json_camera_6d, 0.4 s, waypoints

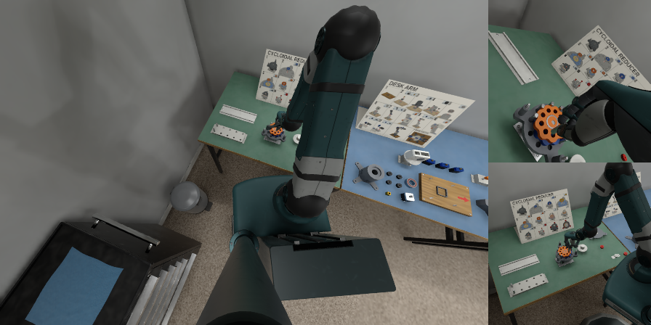R 184 -194 882, -1 36 93, 9 -93 36, 0, tips 15 39 124, 24 54 126, 7 54 125. Base. Camera 927, 0 -36 -93
{"arm": {"position": [0.184, -0.194, 0.882], "rotation": [-0.996, -0.084, 0.027, 0.088, -0.930, 0.356], "gripper": 0.000, "thumb": [0.015, 0.039, 0.124], "index": [0.024, 0.054, 0.126], "middle": [0.007, 0.054, 0.125]}, "base": [0.000, 0.000, 0.000]}

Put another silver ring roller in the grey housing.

{"arm": {"position": [0.215, -0.182, 0.901], "rotation": [-0.988, -0.141, 0.058, 0.152, -0.924, 0.352], "gripper": 0.000, "thumb": [0.016, 0.044, 0.122], "index": [0.023, 0.051, 0.124], "middle": [0.006, 0.052, 0.124]}, "base": [0.000, 0.000, 0.000]}
